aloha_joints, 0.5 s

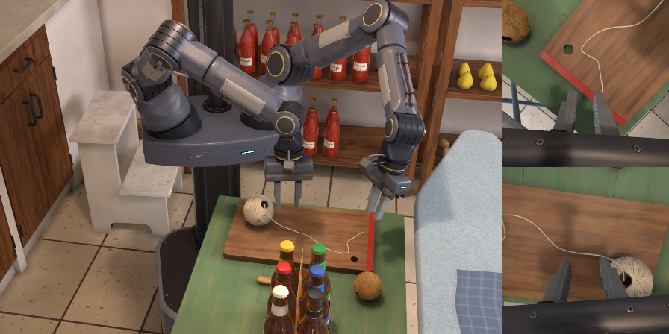R joints -26 60 20 77 135 -61 72, 488 106 896, 12 -2 -99, -13 -99 0, 35. L joints 27 43 23 77 -26 62 -72, 555 304 897, 3 -21 -98, -96 -29 3, 20. Torso joints 503. Base. Camera 1714 -188 1884, -81 14 -57, 17 99 0
[0.476, 0.749, 0.397, 1.336, -0.450, 1.077, -1.250, 0.18, -0.460, 1.050, 0.351, 1.346, 2.357, -1.071, 1.260, 0.32, 0.503, 0.000, 0.000, 0.000]

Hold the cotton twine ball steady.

[0.318, 0.725, 0.248, 1.442, -0.524, 0.990, -0.837, 0.24, -0.388, 0.816, 0.358, 1.807, 2.089, -0.741, 1.109, 0.84, 0.503, 0.000, 0.000, 0.000]
